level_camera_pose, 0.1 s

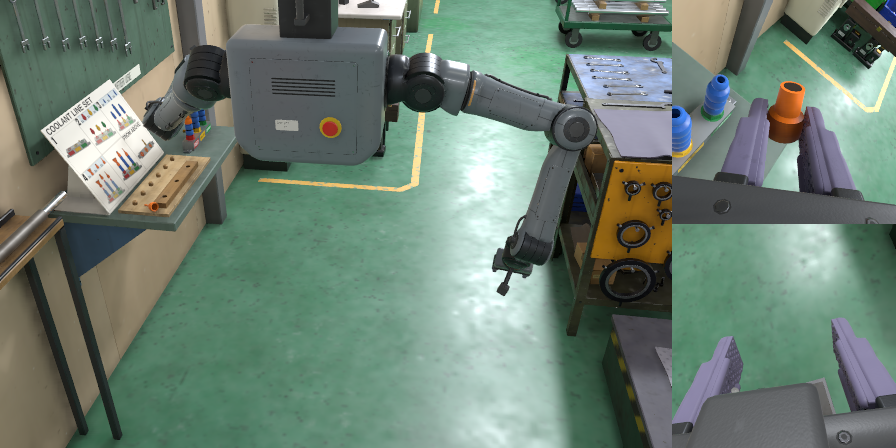R 474 1055 1426, 15 74 65, 96 5 -29, 70. L -438 777 2160, -9 57 82, 93 -25 28, 26. Base. Camera 1791, 0 53 85, 100 1 0
R618764607515574565596505471070 L390694790491557582593475528026 B500500500

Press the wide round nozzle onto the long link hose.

L387696788469567567585487552000
